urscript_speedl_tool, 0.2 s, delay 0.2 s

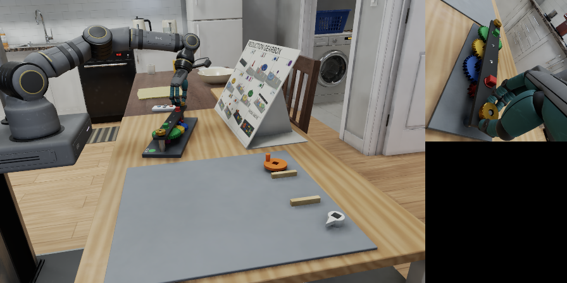R -127 287 1056, 0 100 -1, -49 -1 -87, 21, tips 12 22 104, 20 56 105, 5 55 105. Base. Camera 363, -2 39 92, 100 4 0

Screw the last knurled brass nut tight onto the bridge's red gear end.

speedl(in_tool([0.001, 0.001, -0.010, 0.00, 0.00, -0.68]), a=5)
rq_move(175)
set_thumb([0.000, -0.010, 0.001])
set_index([0.000, 0.010, 0.001])
set_middle([0.000, 0.010, 0.000])
set_base([0.000, 0.000, 0.00])
